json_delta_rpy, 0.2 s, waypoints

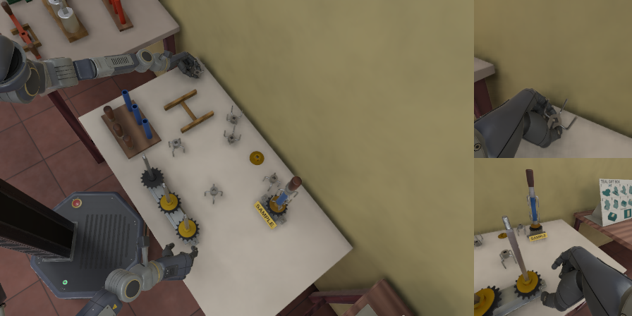R 471 -125 873, 8 55 -83, 99 -15 0, 32, tips 15 14 124, 15 79 126, 7 44 75, -10 40 67, -21 39 60. L 504 602 762, 72 -27 -64, -35 -94 0, 11, tips 15 -29 124, 16 -66 125, 6 -44 70, -10 -40 62, -21 -39 55. Base. Camera 522 -272 1946, 11 38 -92, 99 -3 10

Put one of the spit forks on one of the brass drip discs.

{"right": {"position": {"x": -0.3, "y": 0.1, "z": 0.0}, "rotation": {"roll": -0.2, "pitch": 0.3, "yaw": -0.1}, "thumb": {"thumb_x": 0.1, "thumb_y": -0.1, "thumb_z": 0.0}, "index": {"index_x": 0.0, "index_y": 0.2, "index_z": 0.0}, "middle": {"middle_x": -1.1, "middle_y": 0.0, "middle_z": -0.4}, "ring": {"ring_x": -0.1, "ring_y": 0.4, "ring_z": 0.0}, "little": {"little_x": 0.1, "little_y": -0.3, "little_z": -0.4}}, "left": {"position": {"x": -0.1, "y": 0.2, "z": 6.0}, "grip": 0.00, "thumb": {"thumb_x": 2.1, "thumb_y": -19.1, "thumb_z": -5.7}, "index": {"index_x": 2.0, "index_y": 17.5, "index_z": -5.6}, "middle": {"middle_x": 0.0, "middle_y": 0.0, "middle_z": -4.4}, "ring": {"ring_x": 0.0, "ring_y": 0.0, "ring_z": -3.5}, "little": {"little_x": -0.1, "little_y": -0.8, "little_z": -3.0}}, "base": {"forward": 0.1, "left": 0.0, "turn_left": 0.0}}
